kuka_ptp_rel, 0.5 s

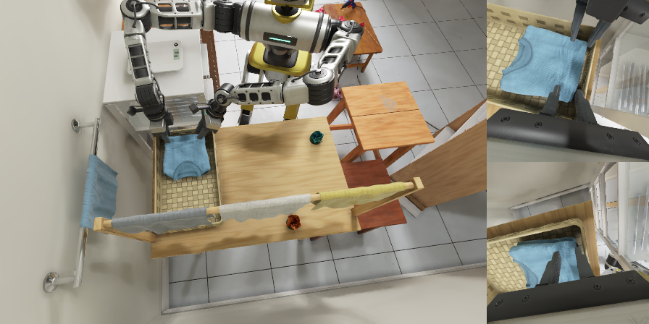R joints 115 61 -124 96 -80 69 -81, 478 -337 77, 13 5 -99, -92 -37 -14, 28. L joints 102 -11 -109 82 79 -45 37, 431 -221 80, 33 -46 -83, -89 -44 -11, 29. Torso joints 283. Base. Camera 838 57 885, -38 -10 -92, -25 97 0

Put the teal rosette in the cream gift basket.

R: PTP_REL {A1 3.29, A2 -3.88, A3 2.46, A4 -4.68, A5 4.38, A6 7.54, A7 -1.32}
R: GRIP(35.8)
L: PTP_REL {A1 2.73, A2 1.94, A3 5.60, A4 -3.10, A5 11.35, A6 -7.01, A7 -11.71}
L: GRIP(34.5)
